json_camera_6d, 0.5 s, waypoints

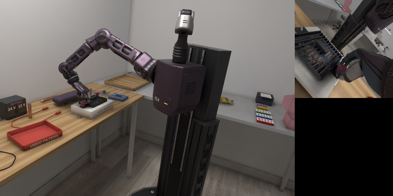R -359 18 1173, -11 93 35, 97 18 -18, 22, tips 14 22 104, 20 55 105, 4 57 105, -8 33 49, -18 33 44. Base. Camera 543, 11 -93 -34
{"arm": {"position": [-0.359, 0.018, 1.173], "rotation": [0.232, -0.314, 0.921, 0.967, 0.179, -0.183], "gripper": 0.022, "thumb": [0.014, 0.022, 0.104], "index": [0.020, 0.055, 0.105], "middle": [0.004, 0.057, 0.105], "ring": [-0.008, 0.033, 0.049], "little": [-0.018, 0.033, 0.044]}, "base": [0.000, 0.000, 0.000]}

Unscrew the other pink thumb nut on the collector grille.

{"arm": {"position": [-0.358, 0.019, 1.170], "rotation": [-0.777, -0.290, 0.559, 0.621, -0.205, 0.756], "gripper": 0.007, "thumb": [0.011, 0.039, 0.099], "index": [0.019, 0.049, 0.103], "middle": [0.005, 0.050, 0.103], "ring": [-0.008, 0.035, 0.047], "little": [-0.018, 0.035, 0.042]}, "base": [0.000, 0.000, 0.000]}
